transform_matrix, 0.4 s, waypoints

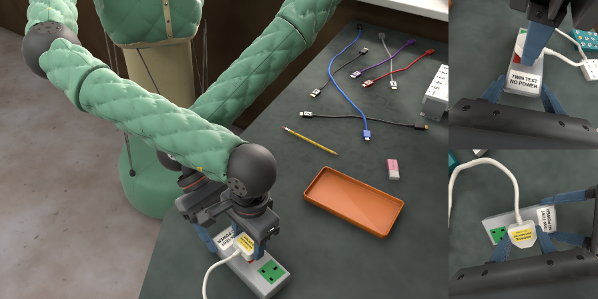R 995 128 65, 0 0 -100, -88 -48 0, 49. L 942 93 26, 62 36 -70, 50 -86 0, 69. Camera 1445 14 769, -71 11 -69, 18 98 -3
right matrix: 0.478 -0.878 0.002 0.995 -0.878 -0.478 0.004 0.128 -0.002 -0.004 -1.000 0.065; gripper: 0.049
left matrix: 0.602 0.503 0.620 0.942 0.348 -0.865 0.363 0.093 0.719 -0.003 -0.695 0.026; gripper: 0.069

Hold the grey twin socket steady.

right matrix: 0.480 -0.877 0.002 0.996 -0.877 -0.480 -0.003 0.129 0.004 -0.001 -1.000 0.063; gripper: 0.039
left matrix: 0.602 0.503 0.620 0.942 0.348 -0.864 0.363 0.093 0.719 -0.003 -0.695 0.025; gripper: 0.059
